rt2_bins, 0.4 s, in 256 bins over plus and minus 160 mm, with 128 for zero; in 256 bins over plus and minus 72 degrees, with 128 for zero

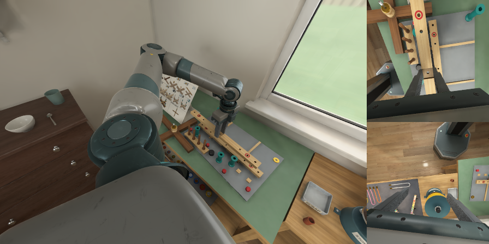R 603 -303 391, 0 0 -100, 0 100 0, 128. L 473 384 146, 1 0 -100, 99 15 1, 34. Base. Head 62 45. Camera 94 72 690, 33 62 -71, 88 -47 0

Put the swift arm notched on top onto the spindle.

0 128 128 128 128 128 128 0 62 163 135 128 128 127 211 128 128 128 128 128
